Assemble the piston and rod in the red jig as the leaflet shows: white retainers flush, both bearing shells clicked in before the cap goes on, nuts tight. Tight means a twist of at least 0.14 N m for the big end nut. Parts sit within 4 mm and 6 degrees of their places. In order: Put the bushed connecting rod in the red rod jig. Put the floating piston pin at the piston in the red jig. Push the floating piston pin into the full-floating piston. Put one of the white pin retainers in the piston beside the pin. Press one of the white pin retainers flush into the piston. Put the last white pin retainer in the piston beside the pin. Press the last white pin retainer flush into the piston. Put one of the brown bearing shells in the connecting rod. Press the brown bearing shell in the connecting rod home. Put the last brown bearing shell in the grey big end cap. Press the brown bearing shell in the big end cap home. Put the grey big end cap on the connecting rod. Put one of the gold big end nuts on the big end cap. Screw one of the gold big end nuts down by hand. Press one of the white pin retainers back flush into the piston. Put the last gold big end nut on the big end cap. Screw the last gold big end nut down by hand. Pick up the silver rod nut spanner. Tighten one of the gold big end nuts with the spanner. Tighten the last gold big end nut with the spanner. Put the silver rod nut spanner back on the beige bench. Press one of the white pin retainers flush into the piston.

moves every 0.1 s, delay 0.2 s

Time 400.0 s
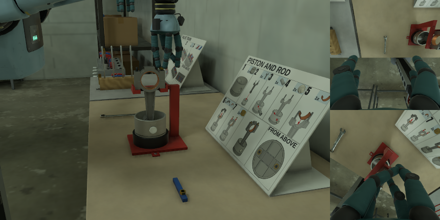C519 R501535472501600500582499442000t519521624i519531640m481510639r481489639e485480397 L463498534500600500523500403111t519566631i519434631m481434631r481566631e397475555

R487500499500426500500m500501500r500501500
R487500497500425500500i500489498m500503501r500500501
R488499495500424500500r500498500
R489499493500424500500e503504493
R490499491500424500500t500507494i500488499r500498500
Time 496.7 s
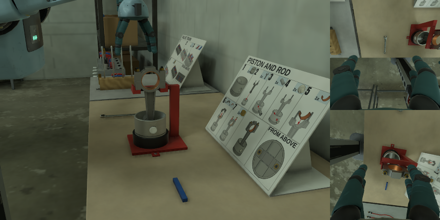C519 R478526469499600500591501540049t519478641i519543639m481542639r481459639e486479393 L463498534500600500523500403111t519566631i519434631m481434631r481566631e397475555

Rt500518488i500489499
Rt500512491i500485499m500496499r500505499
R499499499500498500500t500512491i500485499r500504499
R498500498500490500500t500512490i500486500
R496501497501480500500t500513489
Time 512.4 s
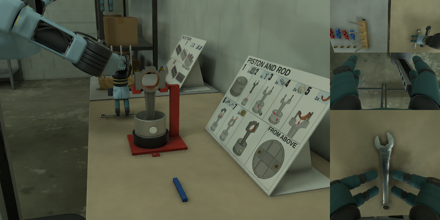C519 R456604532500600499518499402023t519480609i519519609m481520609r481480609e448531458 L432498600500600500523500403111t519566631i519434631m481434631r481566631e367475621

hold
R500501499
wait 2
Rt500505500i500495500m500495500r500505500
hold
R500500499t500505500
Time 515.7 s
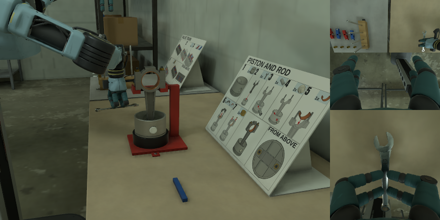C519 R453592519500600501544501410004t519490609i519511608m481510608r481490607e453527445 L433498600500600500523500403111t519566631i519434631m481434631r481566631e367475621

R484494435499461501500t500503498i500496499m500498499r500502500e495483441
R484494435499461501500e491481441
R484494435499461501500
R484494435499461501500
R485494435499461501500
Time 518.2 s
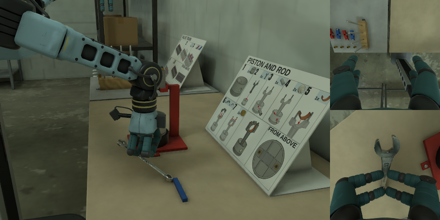C519 R490590416499600500520500598002t519492608i519509608m481508607r481493607e428502383 L433498600500600500523500403111t519566631i519434631m481434631r481566631e367475621

R544507464499470499500t500503502i500498503m500497502r500503502
R530506475499479499500i500498503
R516504487i500497502m500497502
Rt500501499i500498499m500498499r500502499
R500500499499498499500t500503498i500495497m500495497r500504497
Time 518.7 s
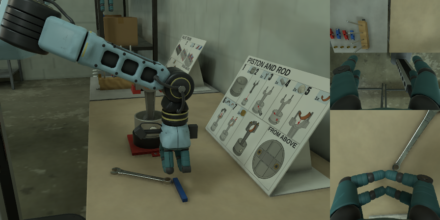C519 R507593403499600500482499598000t519494609i519507609m481507609r481494609e438506391 L433498600500600500523500403111t519566631i519434631m481434631r481566631e366475621

R499500500t500502498i500497497m500497497r500503497
Ri500497498m500497498r500503498
hold
Ri500498498r500502498
R491497505500505500500t500499499i500501499m500500499r500499499
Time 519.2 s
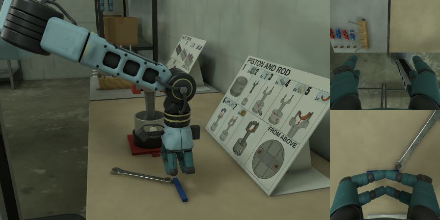C519 R508593402500600500479500598000t519494609i519506609m481506609r481494609e439507392 L433498600500600500523500403111t519566631i519434631m481434631r481566631e366475621

R480495511500512500500t500491500i500508500m500508500r500492500
R464492521500523500500t500485500i500515500m500515500r500485500
R449489530500532500500t500485500i500515500m500515500r500485500
R441492535501537500500
R441498536501537500500t500496500i500505500r500495500
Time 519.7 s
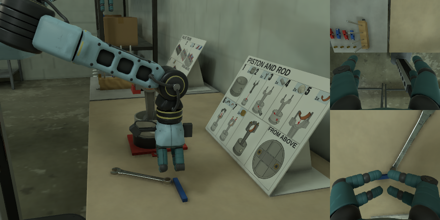C519 R500591407500600499498501600020t519481609i519518609m481517610r481483609e433504387 L433498600500600500523500403111t519566631i519434631m481434631r481566631e366475621

R454506528501529500500i500501500
R471512518501519501500
R485512509
hold
hold
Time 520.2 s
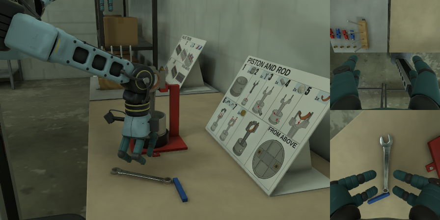C519 R484593416501600499532501595028t519477609i519522609m481522609r481478609e425503381 L432498600500600500523500403111t519566631i519434631m481434631r481566631e367475621

hold
hold
hold
hold
hold
hold
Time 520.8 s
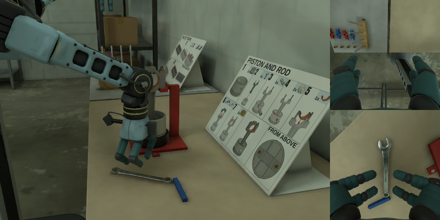C519 R483594417500600500534500594028t519477609i519522609m481522609r481478609e425503382 L433498600500600500523500403111t519566631i519434631m481434631r481566631e367475621

R500500501
hold
hold
R499499501
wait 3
R500504500t500501499i500498499m500498499r500502499
R500509499t500506497i500491495m500491495r500509495
R501516499500500499500t500503498i500495497m500495497r500505497
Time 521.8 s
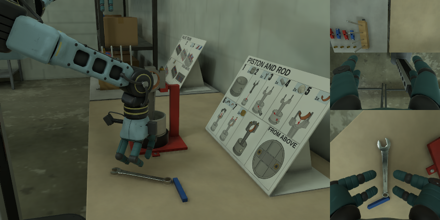C519 R483594417500600500534500594028t519477609i519522609m481522609r481478609e426503382 L433498600500600500523500403111t519566631i519434631m481434631r481566631e367475621

R501521499t500508496i500489494m500488493r500511494
R501522499t500499502i500503503m500503503r500497503
R500520499
R499516500
R499512500i500504502m500504502
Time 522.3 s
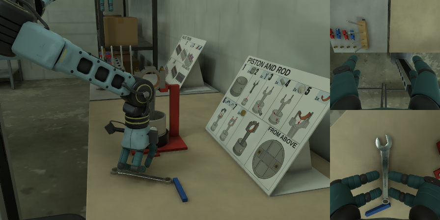C519 R484602417500600500534500594018t519482608i519516607m481516607r481484607e428506384 L433498600500600500523500403111t519566631i519434631m481434631r481566631e367475621

R499508500
R499506500
R499503500500499500500
hold
hold
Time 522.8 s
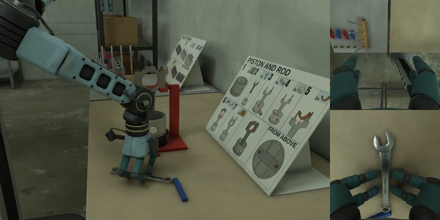C519 R484605417500600500534500594023t519480609i519520609m481520609r481480609e429507384 L433498600500600500523500403111t519566631i519434631m481434631r481566631e367475621

hold
Rt500499500
hold
Rt500505500i500495500m500495500r500505500
Rt500505500
hold
Rt500505500i500495500m500495500r500505500
Rt500505500i500495500m500495500r500505500
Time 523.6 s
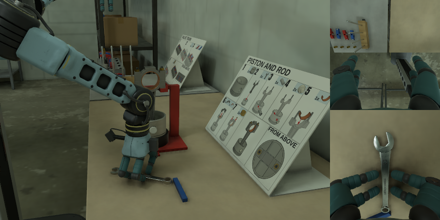C519 R484605417500600500533500594017t519483609i519517609m481517609r481483609e429507385 L432498600500600500523500403111t519566631i519434631m481434631r481566631e367475621

hold
Rt500501500i500500501m500495500r500505500
Ri500499499m500499499r500501499
Rt500502498i500496497m500497497r500503497
hold
Rm500497498
Ri500498499r500502499
Rt500501500m500499500
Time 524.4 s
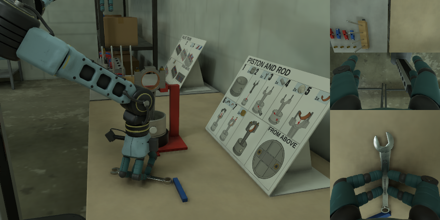C519 R484605417500600500533500594006t519489608i519511607m481511607r481489607e429507385 L433498600500600500523500403111t519566631i519434631m481434631r481566631e367475621

Rt500501500i500498500m500498500r500502500
hold
Ri500498499
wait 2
R499499499
R499497499
R499494499r500502499
R499490500501500500500
R499485500
R500481499
R502476498500499500500
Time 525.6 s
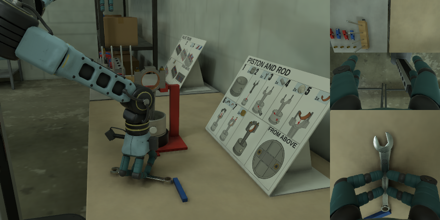C519 R484603417500600500533500594005t519490608i519510608m481510608r481490608e428506384 L433498600500600500523500403111t519566631i519434631m481434631r481566631e367475621

R506473496500496500500
R518476489500488500500
R530482481500480500500m500498498
R542488474500472500500i500498499
R548492470500468500500
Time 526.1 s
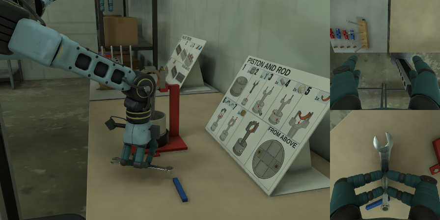C519 R486595415500600500529499596005t519490608i519510608m481510608r481490608e426504382 L433498600500600500523500403111t519566631i519434631m481434631r481566631e367475621

R549496469500467500500
R546500470500469499500
R535505477499476499500
R522509485499485499500
R510509493499492499500
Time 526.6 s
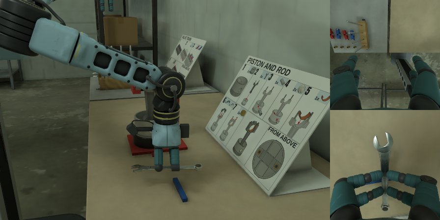C519 R503593405499600501490499600005t519490608i519510608m481510608r481490608e435507389 L433498600500600500523500403111t519566631i519434631m481434631r481566631e367475621

hold
hold
hold
hold
R500502500
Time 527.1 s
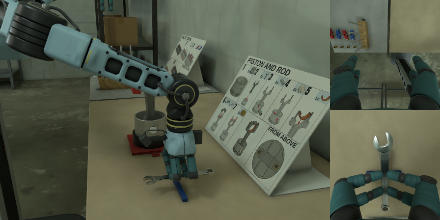C519 R509596401500600501477499597005t519490608i519510608m481510608r481490608e439509394 L433498600500600500523500403111t519566631i519434631m481434631r481566631e366475621

R500506500
R501512501r500503498
R501516501
R501515502
R500512501m500498499
R499508501
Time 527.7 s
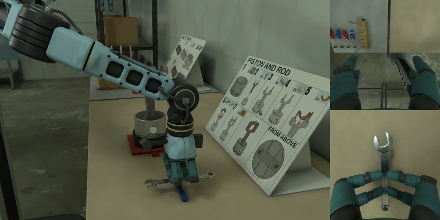C519 R510599401500600501477499597005t519490608i519510608m481510608r481490608e441512396 L433498600500600500523500403111t519566631i519434631m481434631r481566631e366475621

R499506500
hold
hold
hold
hold
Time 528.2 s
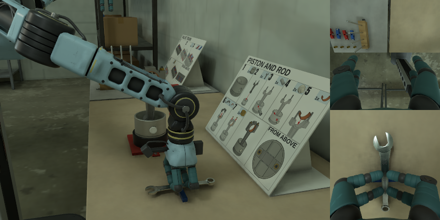C519 R510603402500600501477499597005t519490608i519510608m481510608r481490608e442513397 L433498600500600500523500403111t519566631i519434631m481434631r481566631e366475621

R499501500i500499500m500499499r500501499
R499502500t500500501i500501500m500500501r500500501
R499503500t500498500i500502500m500502500r500498500
R499504500t500495500i500505500m500505500r500495500
R499505500t500493500i500506500m500507500r500493500
R499505500t500493501i500507501m500508501r500492501
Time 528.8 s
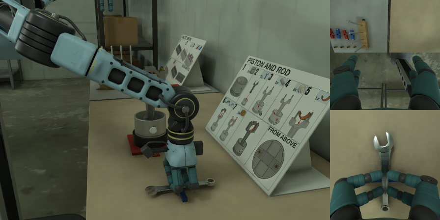C519 R510603401500600501477499597006t519489608i519511608m481510607r481490608e442513397 L432498600500600500523500403111t519566631i519434631m481434631r481566631e367475621

Rt500496501i500504501m500505501
R498501500t500499501m500502501r500498501
Ri500500501
hold
hold
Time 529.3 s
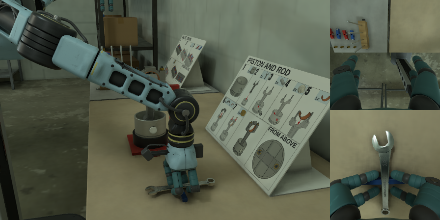C519 R510605402500600501477499597020t519482609i519518608m481518608r481482609e442514398 L433498600500600500523500403111t519566631i519434631m481434631r481566631e366475621

hold
Rt500505500i500495500m500495500r500505500
hold
Rt500505500i500495500
Rt500503500i500495500m500495500r500505500
Rt500501500i500499500m500499500r500501500
Rt500505496i500492494m500493495r500507495
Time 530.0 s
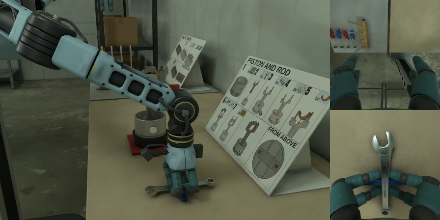C519 R510605401500600501477499597011t519487609i519514610m481514609r481486609e442514398 L433498600500600500523500403111t519566631i519434631m481434631r481566631e366475621

Rt500510492i500486488m500487489r500513489
Rt500512489i500481483m500482484r500518484
Rt500511491i500483485m500484486r500516486
Rr500515487
Rt500510493
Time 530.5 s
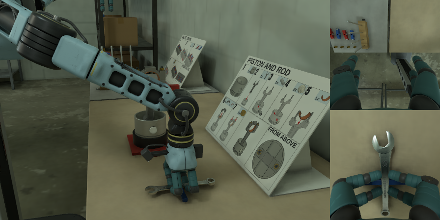C519 R510605401500600501477499597008t519488608i519512608m481512608r481489608e442514398 L433498600500600500523500403111t519566631i519434631m481434631r481566631e366475621

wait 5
R498498501
hold
hold
R499499500
hold
hold
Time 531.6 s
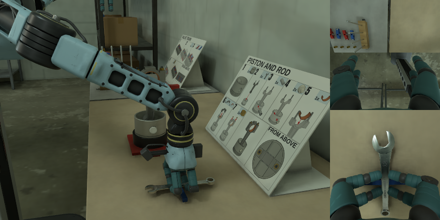C519 R510604402500600501477499597007t519488607i519512608m481512608r481489607e442514398 L433498600500600500523500403111t519566631i519434631m481434631r481566631e366475621

R499494500e502495500
R499489500
R499480500
R499473502
R499463505500503500500
R500455510500505500500
R500447516500509500500
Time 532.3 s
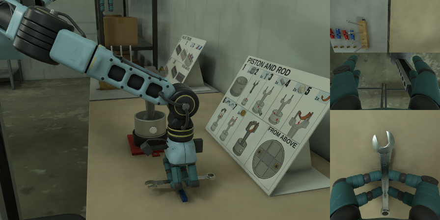C519 R510599402500600500477500597007t519488607i519512608m481512608r481489607e440510395 L433498600500600500523500403111t519566631i519434631m481434631r481566631e366475621

R501442522500512500500
R501438525500514501500
R501436527500516501500e501480498
R501436527500516501500e502480500
R500436528500516500500e503480501
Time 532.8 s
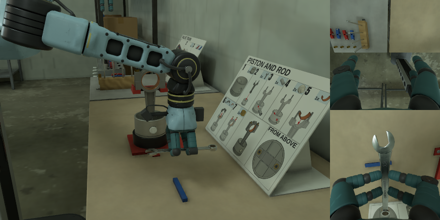C519 R510578409500600500490500599007t519488607i519512608m481512608r481489607e438502391 L433498600500600500523500403111t519566631i519434631m481434631r481566631e366475621

R499436528500516500500
R499436529500516501500
R499439531500517501500t500510494i500483484r500515488
R500442533500519501500
R500450538500522500500
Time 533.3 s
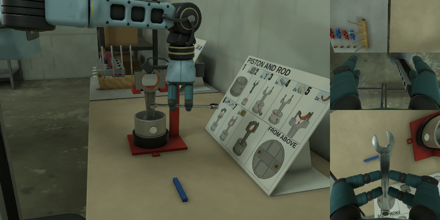C519 R511554419501600500511500599007t519488607i519512608m481512608r481489607e439495392 L433498600500600500523500403111t519566631i519434631m481434631r481566631e367475621

R500458543500525500500
R500469548500527500500e518487522
R500480551500529500500e521489526
R500491553500530500500e520492527
R499499553500530500500
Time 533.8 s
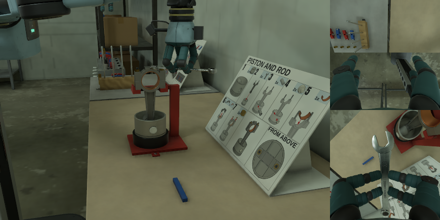C519 R511537435501600500541500591007t519488608i519512608m481512607r481489607e445490398 L433498600500600500523500403111t519566631i519434631m481434631r481566631e366475621

R499503547501527500500
R498504538501521500500
R498502525501514500500
hold
hold
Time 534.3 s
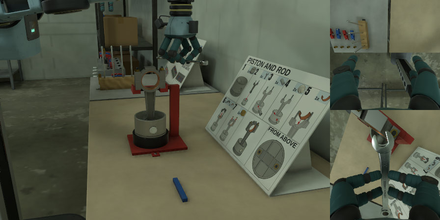C519 R511537452500600499569501572007t519488608i519512608m481511607r481489607e450489406 L433498600500600500523500403111t519566631i519434631m481434631r481566631e366475621

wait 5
R499500499
hold
hold
R501502497
R504505495500501500500
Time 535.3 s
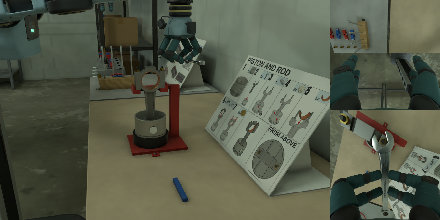C519 R511537455500600500574500568007t519488608i519512608m481511607r481489607e451490408 L433498600500600500523500403111t519566631i519434631m481434631r481566631e366476621

R507510493
R508514492
R506517493500501500500
R504518495
R501516498
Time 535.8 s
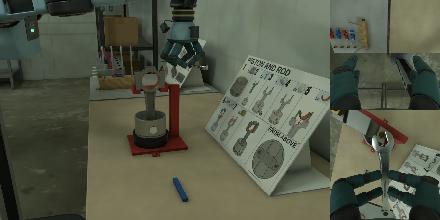C519 R513541454500600500574500567007t519488608i519512608m481511607r481489607e451491408 L433498600500600500523500403111t519566631i519434631m481434631r481566631e366476621

R499513499
R499507499500500499500
hold
R499501499
hold
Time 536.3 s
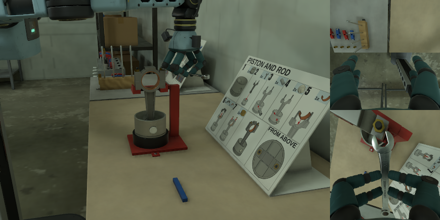C519 R514546453500600500575500567007t519488608i519512608m481511607r481489607e452493408 L433498600500600500523500403111t519566631i519434631m481434631r481566631e366476621

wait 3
R498499501
R499500501500499500500
R499500502500498500500
R498500502
R497500503
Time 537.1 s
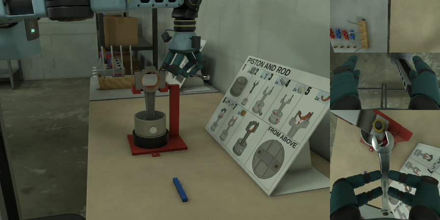C519 R514546453500600500574500567007t519488608i519512608m481511607r481489607e452493408 L433498600500600500523500403111t519566631i519434631m481434631r481566631e366476621

R495499503500499500500
R494499503
R493499503t500510493i500484486m500484486
R493499503
R493499503
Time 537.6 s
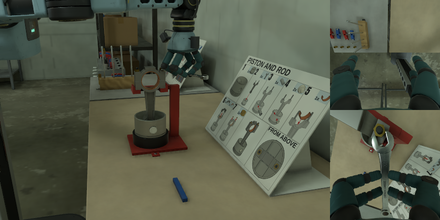C519 R513547454500600500573500568007t519488608i519512608m481511607r481489607e452493408 L433498600500600500523500403111t519566631i519434631m481434631r481566631e366476621

R493499503
hold
R496499502
hold
hold
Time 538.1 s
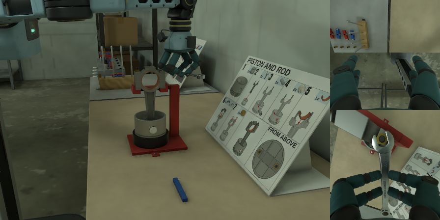C519 R511546455500600500573500568007t519488608i519512608m481511607r481489607e451493407 L433498600500600500523500403111t519566631i519434631m481434631r481566631e366476621

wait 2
R497500498500503500500
R495499496500507500500
R492499494500513500500e496496494
R490499493500518500500
R488499492500521500500
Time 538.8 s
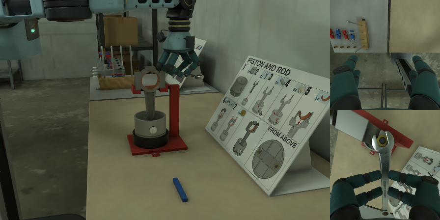C519 R510547455500600500576500565007t519488608i519512608m481511607r481489607e451493407 L433498600500600500523500403111t519566631i519434631m481434631r481566631e366476621

R487499492500522500500
R486499492500523500500
R486499493500523500500
R486499494500523501500
R485499495500522501500
